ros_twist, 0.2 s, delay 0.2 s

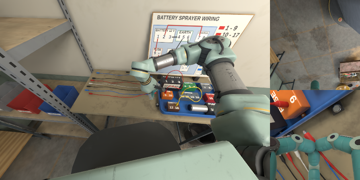R 431 -187 71, 9 -43 -90, -18 88 -44, 2, tips 0 -8 130, 9 4 132, -9 3 132. L 220 385 325, 0 0 -100, 0 -100 0, 142, tips 0 82 147, 71 -41 147, -71 -41 147. Base. Head -10 50. Camera 101 -10 529, 63 -11 -77, -17 -99 0

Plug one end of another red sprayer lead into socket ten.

right_twist: {linear: {x: -0.031, y: -0.208, z: 0.097}, angular: {x: 1.31, y: 0.23, z: 0.01}}
right_gripper: {position: 0.000}
right_thumb: {thumb_x: 0.000, thumb_y: 0.000, thumb_z: 0.000}
right_index: {index_x: 0.000, index_y: 0.000, index_z: 0.000}
right_middle: {middle_x: 0.005, middle_y: -0.003, middle_z: 0.001}
left_twist: {linear: {x: -0.001, y: -0.002, z: 0.001}, angular: {x: 0.00, y: 0.00, z: 0.00}}
left_gripper: {position: 0.142}
left_thumb: {thumb_x: 0.000, thumb_y: 0.000, thumb_z: 0.000}
left_index: {index_x: 0.000, index_y: 0.000, index_z: 0.000}
left_middle: {middle_x: 0.000, middle_y: 0.000, middle_z: 0.000}
cmd_vel: {linear: {x: 0.000, y: 0.000}, angular: {z: 0.00}}
head: {pan: 0.00, tilt: 0.00}
